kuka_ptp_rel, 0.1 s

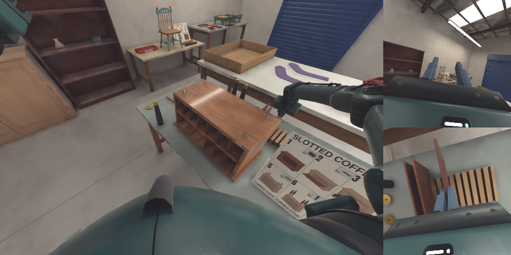R joints 86 52 -122 45 90 -49 60, 559 -618 157, 22 -37 -90, -86 -51 0, 5. L joints 72 68 -52 129 -11 -50 85, 521 260 667, 89 -9 46, -10 -100 0, 42. Torso joints 381. Base. Head -11 47. Camera 108 -15 648, 67 -13 -73, -18 -98 0

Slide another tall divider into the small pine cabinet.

R: PTP_REL {A1 3.27, A2 1.69, A3 0.42, A4 2.66, A5 -1.58, A6 -2.83, A7 0.16}
R: GRIP(0.2)
